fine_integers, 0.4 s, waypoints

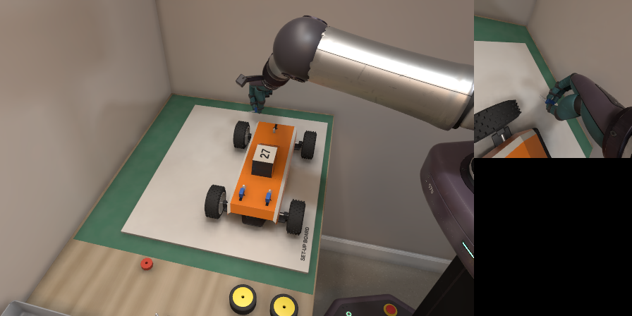R 369 -593 85, 0 -1 -100, 26 -97 1, 5, tips 15 38 124, 23 58 125, 6 58 125, -10 43 56, -22 41 51. Base. Camera 497 334 759, -4 -72 -69, -100 8 -2
36895,-59335,8470,31081,4049,20,505,1512,3770,12372,2331,5778,12490,618,5771,12494,-997,4259,5596,-2175,4150,5120,0,0,0

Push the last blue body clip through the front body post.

34396,-54644,13988,28985,11705,224,0,1673,5274,11867,2205,5036,12211,624,5045,12177,-1008,4283,5560,-2124,4106,5162,1,-4,3
